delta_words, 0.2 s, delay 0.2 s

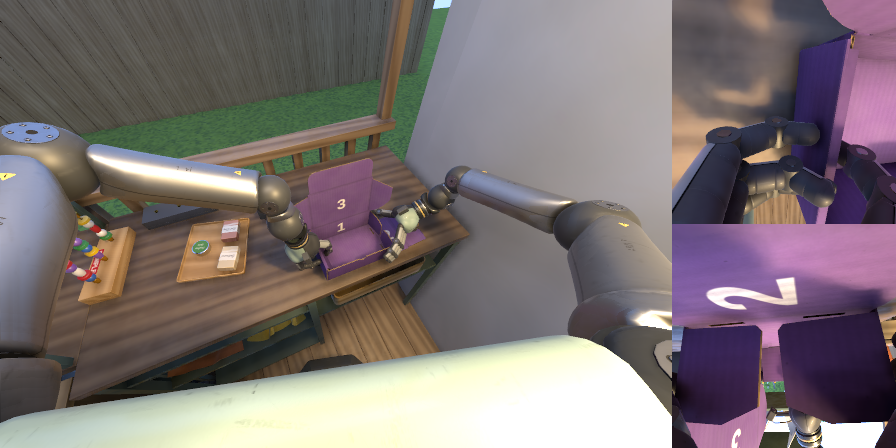R 127 612 412, -82 50 -26, 30 1 -95, 126, tips 0 -95 132, 23 91 135, 0 94 134, -23 92 134. L -72 608 322, 15 98 14, 91 -20 37, 6, tips 0 45 142, 23 15 123, 0 21 98, -23 15 123. Base. Head -7 53. Camera 655, 0 80 60, 100 0 0

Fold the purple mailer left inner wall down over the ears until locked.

R right 0t500501501i500501499m500498501r500500500 L right 0 tipaway 0 close 6t500484499i500488511m500494513r500488511 B500500500 E499501
